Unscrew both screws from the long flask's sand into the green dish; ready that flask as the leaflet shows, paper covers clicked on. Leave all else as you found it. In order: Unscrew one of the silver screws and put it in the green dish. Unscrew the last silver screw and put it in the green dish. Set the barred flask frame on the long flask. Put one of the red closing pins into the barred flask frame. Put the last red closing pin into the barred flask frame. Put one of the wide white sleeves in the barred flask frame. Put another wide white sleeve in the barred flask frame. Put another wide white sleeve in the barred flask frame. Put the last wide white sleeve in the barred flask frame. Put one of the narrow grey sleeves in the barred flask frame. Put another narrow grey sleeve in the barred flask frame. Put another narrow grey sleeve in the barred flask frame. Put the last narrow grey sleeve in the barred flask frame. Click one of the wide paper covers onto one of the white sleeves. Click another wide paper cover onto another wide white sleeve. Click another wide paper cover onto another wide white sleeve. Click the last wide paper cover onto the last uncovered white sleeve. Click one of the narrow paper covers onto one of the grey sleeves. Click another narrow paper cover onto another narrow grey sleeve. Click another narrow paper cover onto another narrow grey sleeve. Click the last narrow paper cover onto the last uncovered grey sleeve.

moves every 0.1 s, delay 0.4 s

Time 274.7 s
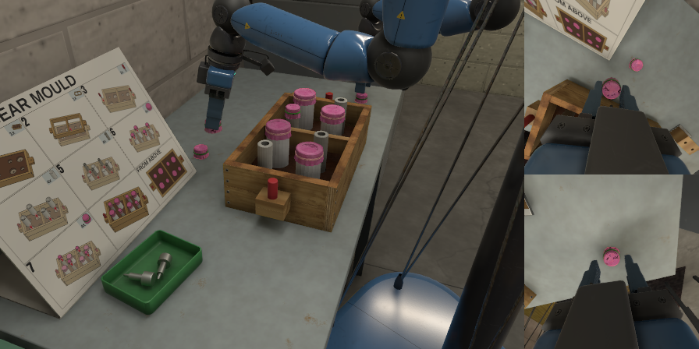C534 R574629558500600499549501587047e625557498 L474608460479598501502500600034e551557416

L532490470499485501500
L524496477500488501500
L515502485500492501500
L507503493
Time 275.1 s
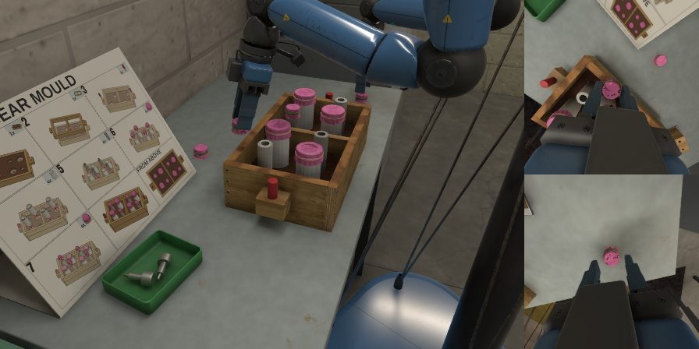C534 R574629558500600499549501587047e625557498 L490600445478597495475500597034e567556406

hold
hold
hold
hold
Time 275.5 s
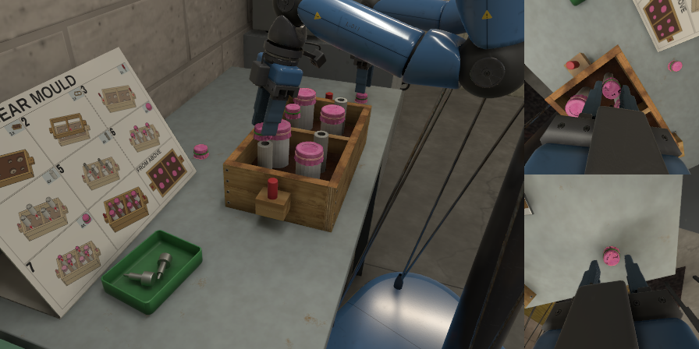C534 R574629558500600499549501587047e625557498 L499599436478597491460499592034e578553399

hold
L501503499
L502506499500499500500
L501508500
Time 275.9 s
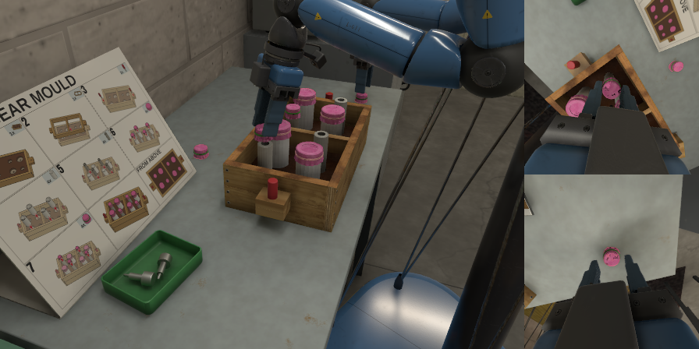C534 R574629558500600499549501587047e625557498 L499599436478597491460500592034e579553398

L500511500
L500512500
L501512500
L501512500
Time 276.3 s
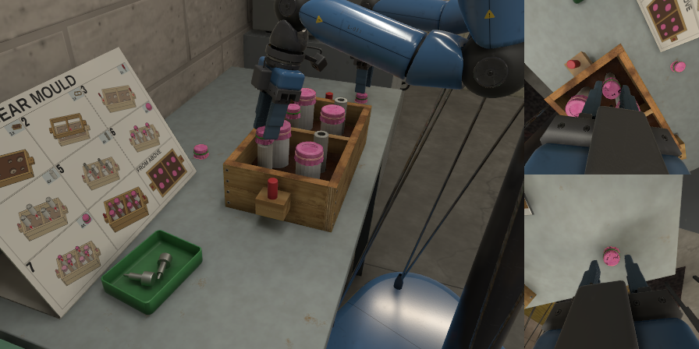C534 R574629558500600499549501587047e625557498 L500601436478597490460500592034e579553398

L500511500
L500506500
hold
hold
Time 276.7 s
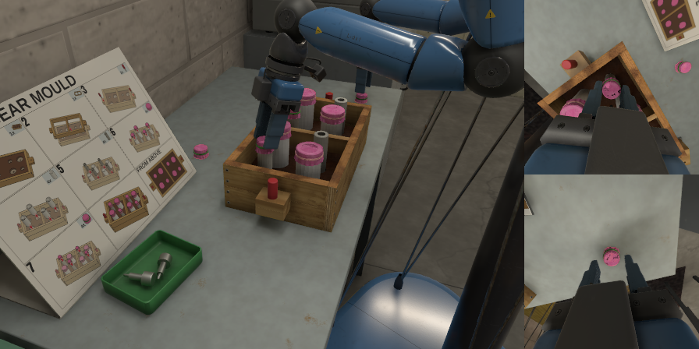C534 R574629558500600499549501587047e625557498 L500607436478597490460500591034e580553398

hold
L499500500500500500500
hold
hold
hold
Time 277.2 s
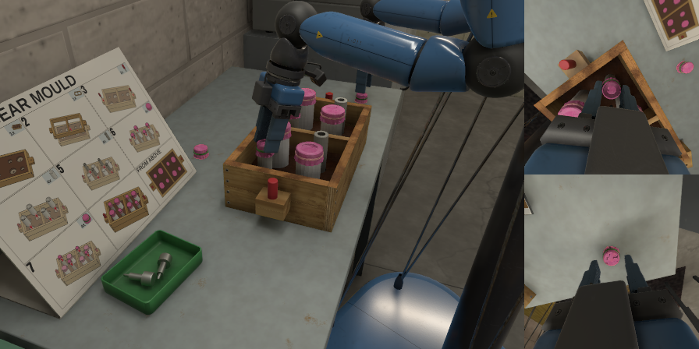C534 R574629558500600499549501587047e625557498 L500608436477597490460500591035e580552397

L500500500500500500512
hold
hold
hold
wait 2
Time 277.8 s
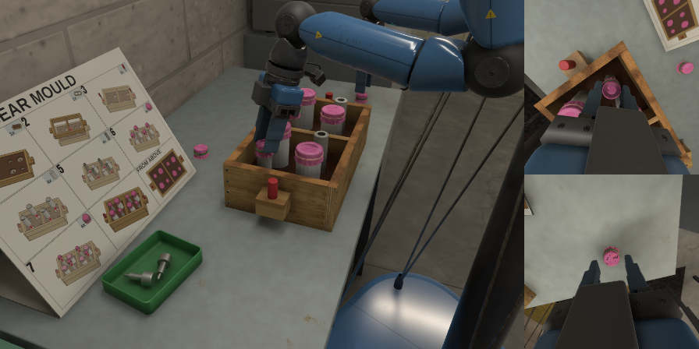C534 R574629558500600499549501587047e625557498 L500608436477597490460500591035e580553397

hold
R500504500 L500494500500501499500
R500510500 L500487501500502499500
R500513500 L493484509499506498500
R500513500 L483486519499511496500
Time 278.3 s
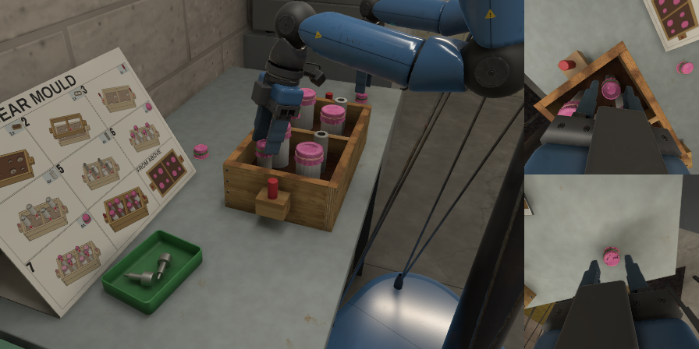C534 R574629558500600499549501587047e625557498 L500608436477597490460500591047e580553397

R500509500 L477494526499514495500
L475504528498516494500
L474509528499516494500
L475511528500516495500
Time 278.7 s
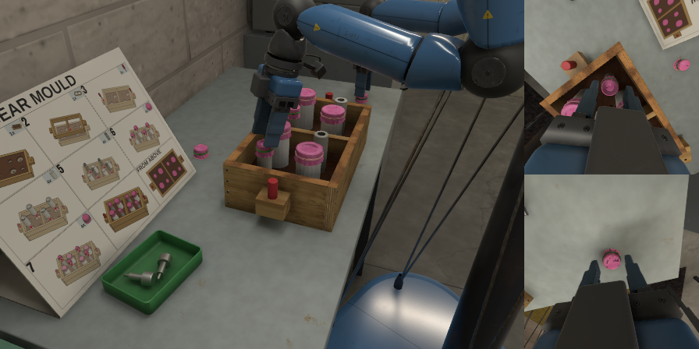C534 R574633558500600499549501587047e624557498 L498604437479597491464501593047e577553399

L476513528500516496500
L476514528500516496500
L476515528500516495500
L476516528500516495500
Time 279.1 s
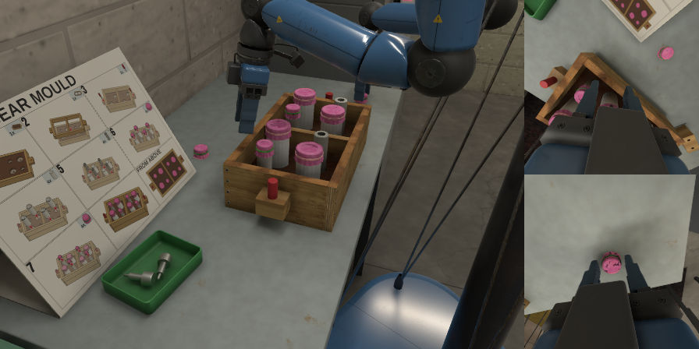C534 R574635558500600499549501587047e624557499 L488604449485599493487505599047e562557409

L476518528501516496500
L477520527501516496500
L479523525502516496500
L480526522502515497500
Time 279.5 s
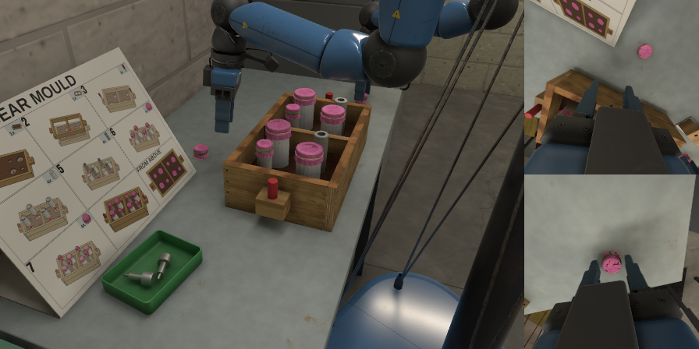C534 R574635558500600500549501587047e624557499 L477611462491599495512506599047e547557419

L486525515501511498500
L493521508501507498500
L498513503
hold
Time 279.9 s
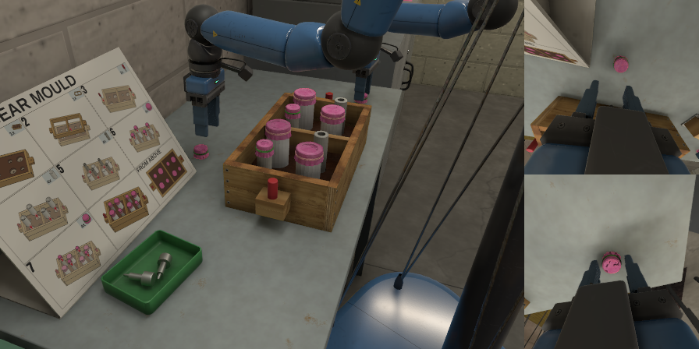C534 R574635558500600500549501587047e624557499 L466620474497600498537503593047e533553429

hold
hold
R500500500500500500487
L500500500500501500500
